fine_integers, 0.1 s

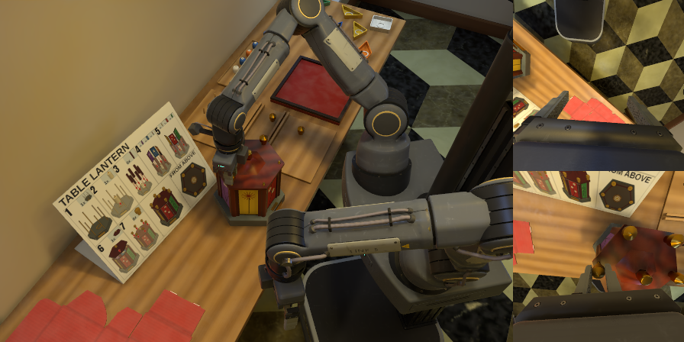R 477 -162 1021, 0 0 -100, -46 -89 0, 23. L 435 222 1124, 0 0 -100, 0 100 0, 110. Base. Camera 556 573 1987, -12 -60 -79, -98 20 0
47677,-16184,102149,-30503,7492,19,2265,43503,22181,112365,0,-31394,5,11000,0,0,0

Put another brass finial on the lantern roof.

47670,-16159,101885,-30842,5466,-96,0,43491,22208,112368,0,-31405,4,11000,0,0,-3
